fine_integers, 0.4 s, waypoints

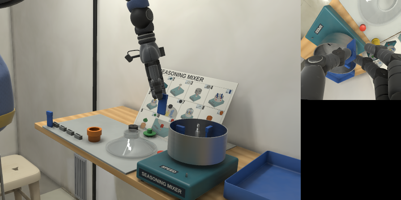R 683 -274 261, 3 -28 -96, 89 45 -10, 15, tips 0 -11 176, 15 38 178, -15 16 179. Base. Camera -327 -744 523, 87 43 -25, 46 -89 5
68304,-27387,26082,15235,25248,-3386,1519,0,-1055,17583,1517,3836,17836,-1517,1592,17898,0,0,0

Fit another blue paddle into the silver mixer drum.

66272,-43733,27933,16108,24690,-3711,54,0,-261,17267,1517,3791,17832,-1517,467,17492,3,4,0
